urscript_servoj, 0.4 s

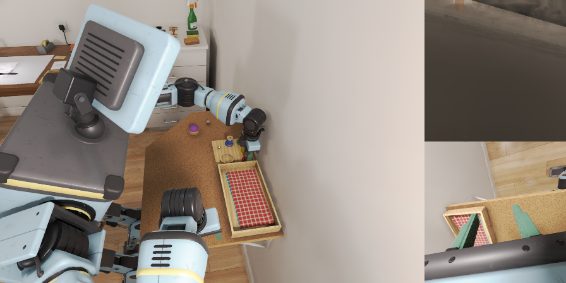R joints 141 59 -94 138 -88 88 -12, 402 -229 172, 24 0 -97, -97 0 -24, 60. L joints 116 21 -89 65 85 -88 44, 641 155 44, 2 2 -100, 0 -100 -2, 30. Torso joints 344. Base. Camera 367 -470 812, 12 68 -72, 99 -15 2
servoj([2.4638, 1.0346, -1.6451, 2.4007, -1.5305, 1.5413, -0.2041]) # right
rq_move(117) # right
servoj([2.0311, 0.3631, -1.5504, 1.1289, 1.4748, -1.5274, 0.7681]) # left
rq_move(185) # left
set_torso([0.344])
set_base([0.000, 0.000, 0.0000])

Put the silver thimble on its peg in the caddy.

servoj([2.4642, 1.0355, -1.6448, 2.4019, -1.5302, 1.5414, -0.2037]) # right
servoj([2.0522, 0.3664, -1.5367, 1.1375, 1.4835, -1.5557, 0.7712]) # left
rq_move(155) # left
set_base([0.000, 0.000, -0.0002])
